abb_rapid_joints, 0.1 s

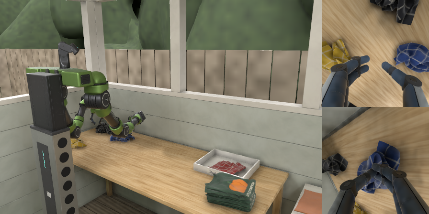R joints -18 36 61 63 -67 107, 677 129 879, 8 46 -88, -15 -87 -47, 0, tips 0 -5 146, 12 1 147, -12 4 148. L joints 26 17 117 41 -112 133, 508 350 962, 0 0 -100, 71 -70 0, 26, tips 0 22 145, 12 -21 147, -12 -21 147. Torso joints 578. Base. Camera -909 -1473 1659, 76 60 -25, 61 -79 -2
T_ROB_R: MoveAbsJ [-18.0,36.2,60.5,62.9,-67.3,107.4], vmax, fine, tool0;
T_ROB_R: g_MoveTo 0.0;
T_ROB_R: Set_thumb [0.0,-5.4,145.8];
T_ROB_R: Set_index [11.5,0.9,146.7];
T_ROB_R: Set_middle [-11.5,3.5,147.8];
T_ROB_L: MoveAbsJ [25.5,17.0,117.4,41.1,-112.4,133.5], vmax, fine, tool0;
T_ROB_L: g_MoveTo 26.1;
T_ROB_L: Set_thumb [0.0,22.3,145.4];
T_ROB_L: Set_index [11.5,-20.8,146.9];
T_ROB_L: Set_middle [-11.5,-21.0,146.8];
Set_torso [577.6];
Set_base [0.0,0.0,0.0];

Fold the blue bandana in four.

T_ROB_R: MoveAbsJ [-17.9,35.8,64.9,61.6,-69.2,111.2], vmax, fine, tool0;
T_ROB_R: Set_thumb [0.0,4.9,141.0];
T_ROB_R: Set_index [11.5,-6.7,143.2];
T_ROB_R: Set_middle [-11.5,-6.9,143.1];
T_ROB_L: Set_thumb [0.0,22.1,145.8];
T_ROB_L: Set_index [11.5,-20.9,147.3];
T_ROB_L: Set_middle [-11.5,-21.0,146.9];
